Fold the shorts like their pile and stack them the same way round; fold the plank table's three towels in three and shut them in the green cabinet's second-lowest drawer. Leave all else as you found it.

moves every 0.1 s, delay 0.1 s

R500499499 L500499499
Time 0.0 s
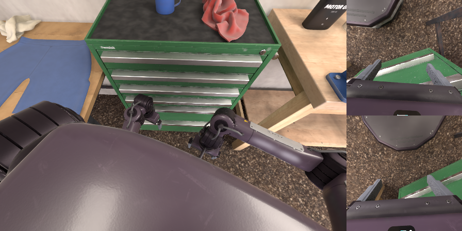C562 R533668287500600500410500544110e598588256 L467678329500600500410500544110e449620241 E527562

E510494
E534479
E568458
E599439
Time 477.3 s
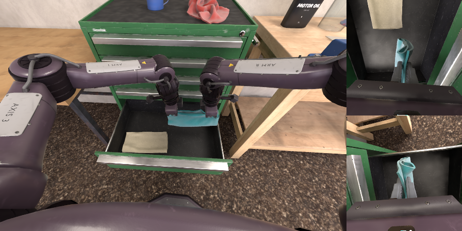C552 R544633354519596520495521402009e582533297 L502633357516597520504479598010e426547312 E506552

R501520499e499523501 L500520499e501522500
R501517499e499521501 L499517499e501520500
R500514499e498518500 L499514499e501518500
R500510499e498514500 L500510500e501514500
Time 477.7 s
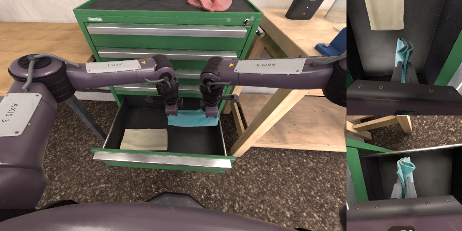C552 R544633354519596520495521402009e582534297 L502633356516597520504479598010e426547312 E506552

R500507499e498510501 L500507500e502509500
L500503499e503505501
hold
R501501500 L499500499
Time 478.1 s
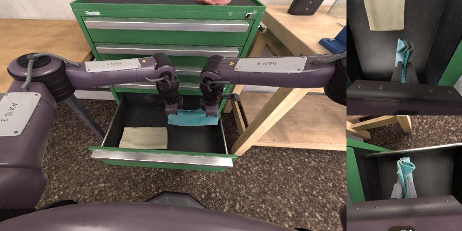C552 R544632354519596520495521402009e582534297 L502632357516597520504479598010e426548312 E506552

hold
R500500499
hold
hold
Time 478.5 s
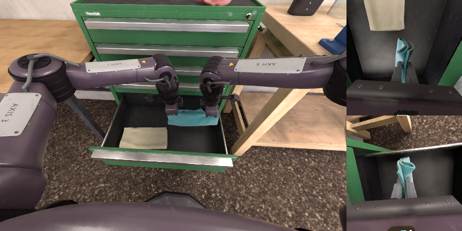C552 R544632354519596520495521402009e582534297 L502632357516597520504479598010e426548312 E506552

hold
R501502505 L501502504
R502505510501499500500 L502506510501500500500
R503509514502499500500 L502509514502500500500
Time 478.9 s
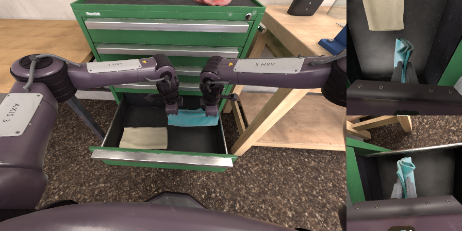C551 R545633356519596520495521402009e582535298 L502633358516597520504479598010e426548312 E506552

R504512517502499499500 L503511517
R504516518502499499500 L503515518503500500500
R504518518503499499500 L503519517503499500500
R502520514503499499500 L503520514503499500500
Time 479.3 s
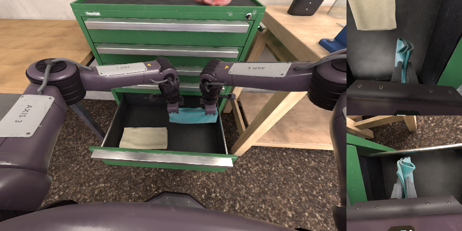C552 R546639364519596523496524403009e579539300 L504639366516596523504476597010e431551313 E506552

R502521510503499500500 L502521510503500500500
R501522505 L501523504
R501524501 L500524499
R500525497500500499500e496523502 L499524497500499500500
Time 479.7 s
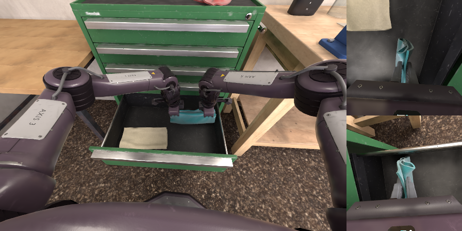C552 R547649368519595525496526404009e576545301 L504650369516595525504474596010e434557314 E506552

R500524494499500499500 L499523495499500500500e507511500
R500522488497500500500 L499522488497500500500
R500518482497499500500 L499518482497500500500
R499517477498499500500 L499517477498500500500
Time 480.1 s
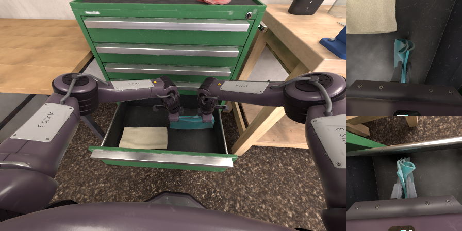C552 R546659364519596522496524403009e575552302 L504659366516596522504477597010e436561313 E506552

R499516477498500500500 L499516478498500500500
R499516478498500500500 L499515478
R499516478498500500500 L498515477499500500500
R500515477 L498515477498499500500
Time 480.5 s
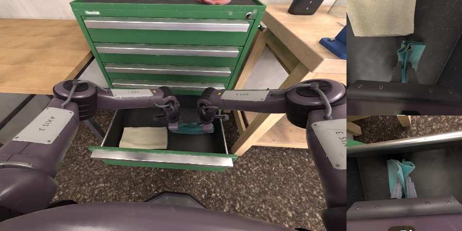C552 R546667355519596520496521402009e578556301 L504667356516597520504479598010e434565312 E506552

R500514477498499500500 L499514478
R499512480498499500500 L499512480499500500500
R499510482498500500500 L499510482498500500500e500504499
R500508486 L499507486
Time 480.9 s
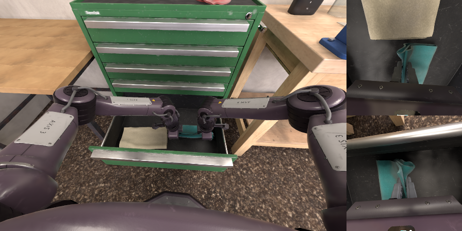C551 R546673346518597518497519402009e581559300 L504673347516597518503482598010e431569311 E506552

R500505490 L499504490
R500502494 L499503494
R500500497499500499500
hold
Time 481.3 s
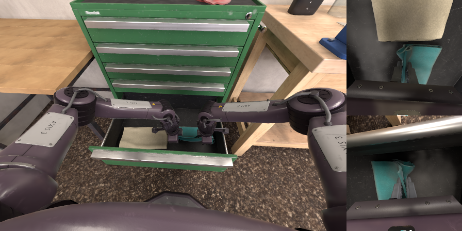C551 R546675342518597517496518402009e582561299 L503675344516597517503483598010e431570311 E506552

hold
hold
hold
L499499500
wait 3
R500500499500499500521 L499499500500500500520
hold
R501499499
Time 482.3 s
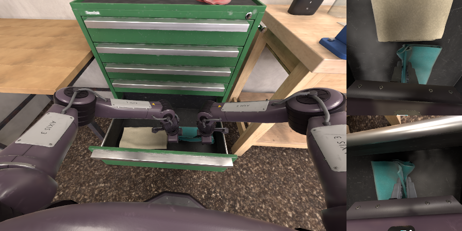C551 R546675342519597517497517402009e581561299 L503675344516597517504483598010e431570311 E506552

hold
L500499499
hold
hold
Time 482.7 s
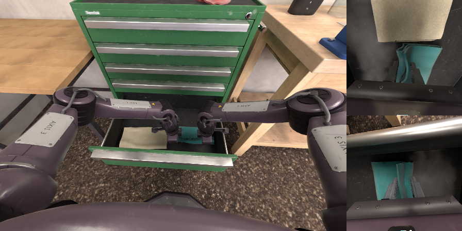C551 R546675342519597516497517402030e582561299 L503675344516597517504483598030e431570311 E506552

hold
hold
hold
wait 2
R500499498499500500500 L499498498499500500500
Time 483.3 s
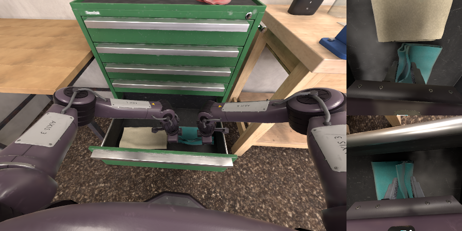C551 R546675342519597516497517402030e581561299 L503675344516597517503483598030e431570311 E506552

R501497496497500500500 L498497495497500500500
R502496493496500501500 L498495493496500500500
R502495490494500501500 L497494490494500500500
R501496488493500500500 L497496488493500501500
